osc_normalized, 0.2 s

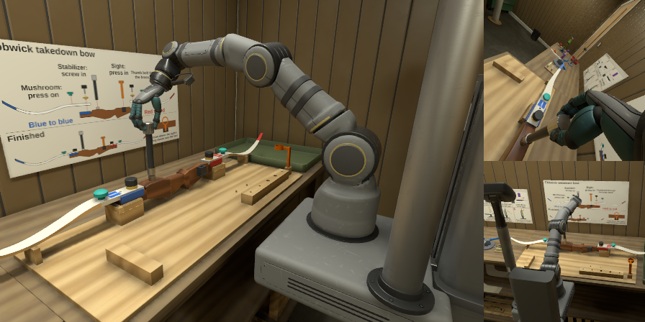R 581 71 250, -1 1 -100, 24 97 1, 22, tips 12 21 104, 19 55 106, 5 56 105. Base. Camera -30 578 388, 50 -82 -29, -85 -53 3

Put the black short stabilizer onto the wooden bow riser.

[0.005, 0.005, 0.000, 0.000, -0.001, -0.399, 0.82, 0.000, 0.000, 0.000, 0.000, 0.000, 0.000, 0.000, 0.000, 0.000, 0.000, 0.000, 0.000]
